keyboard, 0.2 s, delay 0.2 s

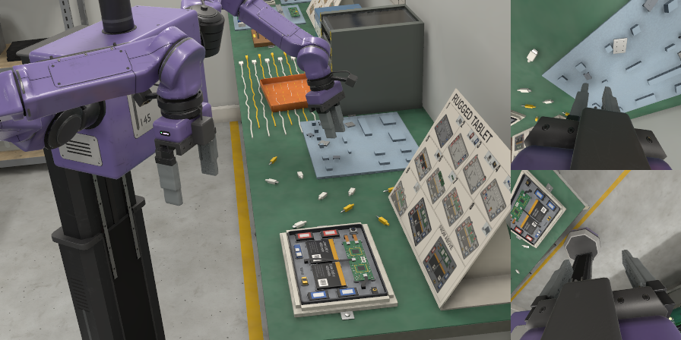R -148 549 1023, 0 100 0, -49 0 -87, 94. L 143 803 1720, 22 97 -10, 66 -7 74, 28. Base. Camera 882, -4 46 88, 100 8 0

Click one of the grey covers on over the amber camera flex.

L> d1 f1 w54 k2 q5 l1
